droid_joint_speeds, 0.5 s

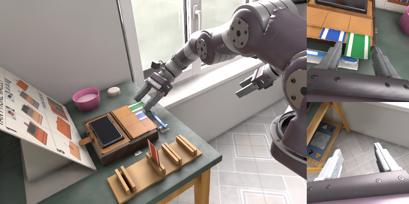R joints 9 45 38 106 148 53 -8, 461 -158 -10, 62 33 -71, 48 -88 1, 69. L joints -14 75 30 20 122 -82 127, 589 254 46, 2 86 -51, 100 -2 0, 66. Torso joints 704. Base. Camera -34 528 499, 74 -38 -56, -53 -84 -12

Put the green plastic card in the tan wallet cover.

[0.00, 0.00, 0.00, 0.00, 0.00, 0.00, 0.00, 0.26, -0.12, 0.40, -0.37, -0.13, -0.11, -0.28, -0.04, 0.30, 0.000, 0.000, 0.000, 0.000]
